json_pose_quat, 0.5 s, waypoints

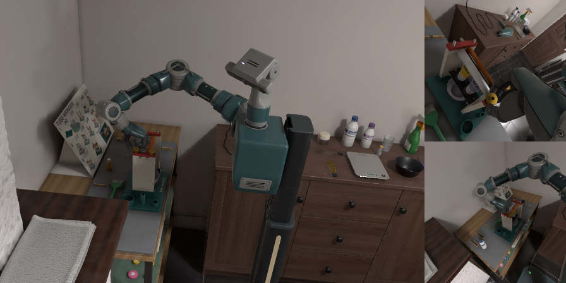R 485 -173 260, -2 -1 -100, -89 -46 2, 22, tips 15 29 124, 24 67 125, 6 66 125, -10 40 66, -22 39 60. Base. Camera 209 1233 1194, -1 -85 -52, -99 -5 10
{"arm": {"position": [0.485, -0.173, 0.260], "rotation": [0.007, 0.856, -0.517, -0.005], "gripper": 0.022, "thumb": [0.015, 0.029, 0.124], "index": [0.024, 0.067, 0.125], "middle": [0.006, 0.066, 0.125], "ring": [-0.010, 0.040, 0.066], "little": [-0.022, 0.039, 0.060]}, "base": [0.000, 0.000, 0.000]}

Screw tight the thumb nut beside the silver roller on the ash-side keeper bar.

{"arm": {"position": [0.485, -0.175, 0.259], "rotation": [0.006, 0.591, -0.806, 0.000], "gripper": 0.004, "thumb": [0.016, 0.037, 0.121], "index": [0.023, 0.061, 0.124], "middle": [0.006, 0.061, 0.124], "ring": [-0.010, 0.040, 0.060], "little": [-0.020, 0.040, 0.055]}}
